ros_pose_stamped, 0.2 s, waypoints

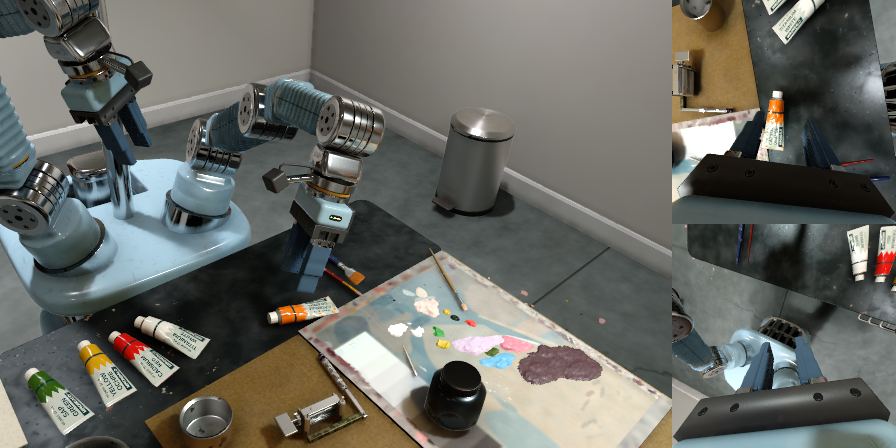R 413 -115 196, 3 28 -96, 52 -82 -23, 32. L 646 18 64, 9 -39 -91, -94 28 -21, 54. Camera 1171 -383 622, -61 54 -58, 62 78 8
right_pose: {position: {x: 0.4127, y: -0.1150, z: 0.1961}, orientation: {x: -0.953, y: -0.266, z: -0.051, w: 0.135}}
right_gripper: {position: 0.0322}
left_pose: {position: {x: 0.6465, y: 0.0182, z: 0.0638}, orientation: {x: 0.571, y: -0.795, z: 0.190, w: 0.082}}
left_gripper: {position: 0.0540}

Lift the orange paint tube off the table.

right_pose: {position: {x: 0.4128, y: -0.1157, z: 0.1967}, orientation: {x: -0.962, y: -0.231, z: -0.046, w: 0.136}}
left_pose: {position: {x: 0.6467, y: 0.0173, z: 0.0626}, orientation: {x: 0.573, y: -0.793, z: 0.192, w: 0.081}}
